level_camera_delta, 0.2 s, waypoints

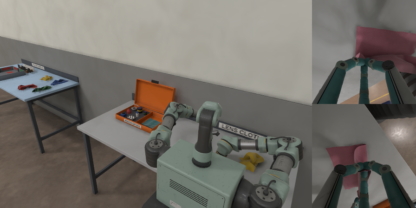R 330 887 925, -18 97 14, -90 -22 38, 0, tips 0 -8 144, 6 1 144, -7 4 144. L 329 891 1143, -9 98 -20, 72 -7 -69, 0, tips 0 9 144, 6 -2 143, -6 -3 143. Base. Camera 966, 0 43 90, 100 -1 0

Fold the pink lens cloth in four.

R520525500500500499500t500510494i484494490m515491489 L525525500500500500500t500490494i486506491m515508490 B500500500
